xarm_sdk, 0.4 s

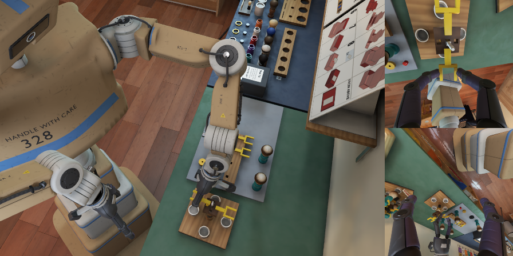R 325 1 273, 6 21 -98, -97 25 0, 126, tips 0 -74 146, 0 74 147. L 400 221 151, -7 -25 -97, 49 -85 18, 30, tips 0 22 145, 0 -24 146. Base. Camera 661 -63 1151, -39 38 -84, 66 75 2
right.set_servo_cartesian([324.8, 1.3, 272.9, -179.8, 12.6, -104.4])
right.set_gripper_position(850)
right.move_thumb(0.0, -74.5, 146.1)
right.move_index(0.0, 73.7, 146.7)
left.set_servo_cartesian([400.3, 220.9, 151.2, 169.3, 10.2, 27.8])
left.set_gripper_position(199)
left.move_thumb(0.0, 22.1, 145.4)
left.move_index(0.0, -24.1, 145.7)
base.move(0.0, 0.0, 0.0)

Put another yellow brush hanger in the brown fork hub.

right.set_servo_cartesian([324.9, 1.1, 272.7, -179.9, 12.6, -104.4])
right.move_thumb(0.0, -74.4, 146.1)
right.move_index(0.0, 73.6, 146.8)
left.set_servo_cartesian([399.8, 214.9, 144.0, 178.0, 2.9, 28.7])
left.set_gripper_position(98)
left.move_thumb(0.0, 1.4, 136.5)
left.move_index(0.0, 6.5, 133.3)
base.move(0.2, 0.1, 0.0)
